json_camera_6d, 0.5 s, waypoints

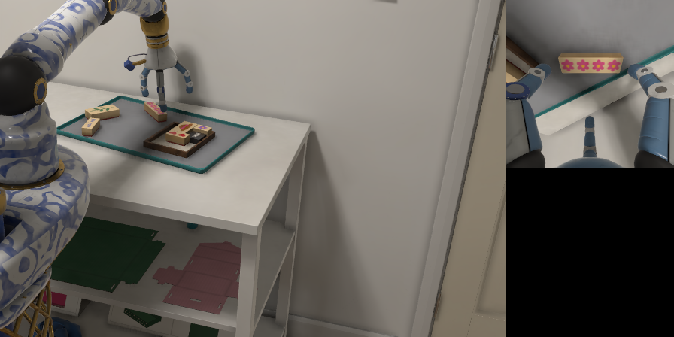R -239 -200 2001, 8 86 51, -1 -51 86, 124, tips 0 -70 147, 60 35 147, -60 35 147. Base. Camera 1562, 7 -89 -44
{"arm": {"position": [-0.239, -0.200, 2.001], "rotation": [-0.997, 0.073, 0.033, -0.009, -0.508, 0.862], "gripper": 0.124, "thumb": [0.000, -0.070, 0.147], "index": [0.060, 0.035, 0.147], "middle": [-0.060, 0.035, 0.147]}, "base": [0.000, 0.000, 0.000]}

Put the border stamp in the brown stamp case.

{"arm": {"position": [-0.242, -0.182, 2.012], "rotation": [-0.997, 0.074, 0.032, -0.010, -0.509, 0.861], "gripper": 0.121, "thumb": [0.000, -0.066, 0.147], "index": [0.059, 0.034, 0.147], "middle": [-0.058, 0.034, 0.147]}, "base": [0.000, 0.000, 0.000]}
